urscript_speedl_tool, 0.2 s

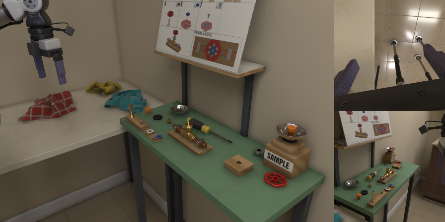R -375 241 802, 0 100 0, 79 0 -62, 109. Camera 485, -2 42 91, 100 4 0

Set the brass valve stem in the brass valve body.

speedl(in_tool([0.185, 0.056, 0.078, -0.05, 0.01, -0.93]), a=5)
rq_move(93)
